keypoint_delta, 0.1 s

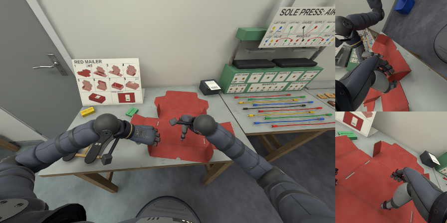R 72 491 338, -19 98 1, -1 -2 100, 82, tips 15 -2 125, 21 95 126, 4 95 125, -12 96 122, -28 96 106. L -85 476 259, 4 94 34, -99 0 11, 23, tips 15 -28 124, 21 -66 125, 4 -65 126, -12 -66 122, -28 -68 109. Base. Head 6 46. Camera 543, 0 72 70, 100 0 0

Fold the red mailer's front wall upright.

R488523506485498494510502507t500496500i500503500m500504500r500503500l500502499 L500500500496500500505500499t500501500r500499500l500500500 B500500500
